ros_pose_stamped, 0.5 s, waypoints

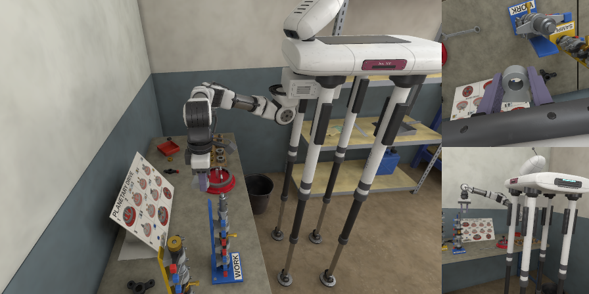R 538 488 379, 1 0 -100, -10 100 0, 35. Base. Camera 434 1014 845, 8 -84 -54, -100 -7 -3
pose: {position: {x: 0.5384, y: 0.4880, z: 0.3789}, orientation: {x: -0.048, y: 0.999, z: 0.000, w: 0.003}}
gripper: {position: 0.0354}
base: {forward: 0.0000, left: 0.0000, turn_left: 0.000}

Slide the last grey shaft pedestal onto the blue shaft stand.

pose: {position: {x: 0.5028, y: 0.5438, z: 0.4051}, orientation: {x: -0.180, y: 0.984, z: 0.004, w: 0.004}}
gripper: {position: 0.0257}
base: {forward: -0.0002, left: 0.0000, turn_left: 0.000}
